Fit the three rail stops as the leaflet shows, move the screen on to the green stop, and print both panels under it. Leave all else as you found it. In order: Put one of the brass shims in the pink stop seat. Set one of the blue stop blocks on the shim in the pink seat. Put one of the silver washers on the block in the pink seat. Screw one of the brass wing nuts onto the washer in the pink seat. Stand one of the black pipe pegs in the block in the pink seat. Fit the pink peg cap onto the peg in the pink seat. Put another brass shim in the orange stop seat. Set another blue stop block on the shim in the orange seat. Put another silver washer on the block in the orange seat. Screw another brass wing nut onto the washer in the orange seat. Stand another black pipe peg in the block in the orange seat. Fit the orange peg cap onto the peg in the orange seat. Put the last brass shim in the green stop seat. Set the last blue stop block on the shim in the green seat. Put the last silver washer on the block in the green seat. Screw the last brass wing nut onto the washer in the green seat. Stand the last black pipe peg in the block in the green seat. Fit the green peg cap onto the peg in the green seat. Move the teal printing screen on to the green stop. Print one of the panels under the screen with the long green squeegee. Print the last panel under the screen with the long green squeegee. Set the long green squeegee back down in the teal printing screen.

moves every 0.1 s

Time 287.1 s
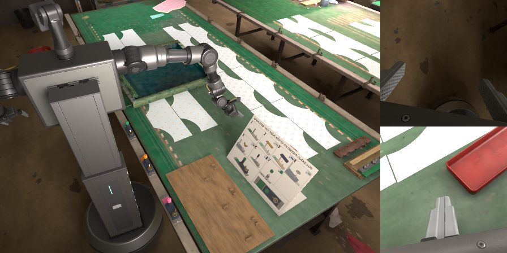C544 R574779565572568512516500401000e515667558 L235768547498585553591480535110e214671463

R448460519499486503500
R443469525499484504500
R439481530499483504500
R437489534498482504500
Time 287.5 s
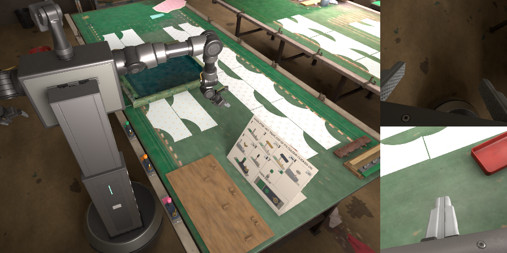C544 R552766574565572525536500407000e519650550 L235768546498585553591479535110e214671463

R436496536498481504500
R437498536498480504500
R436499535498480504500
R436498535497480504500
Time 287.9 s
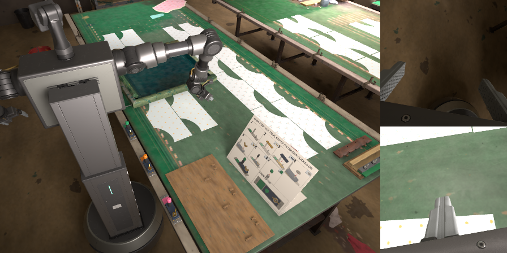C544 R526765589552576539560499420000e518650551 L235768546498585553591480535110e214671463

R436499534497480504500
R434499534497479504500
R435499534497480503500
R436498534496481503500
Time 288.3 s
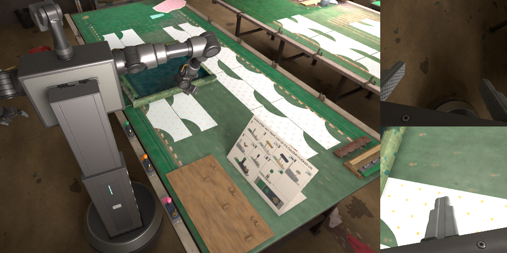C544 R499764603536580548580500441000e517655556 L235768546498585553591479535110e214671463

R436498534496481503500
R436498533496482503500
R436499532496483502500
R437498532496484501500
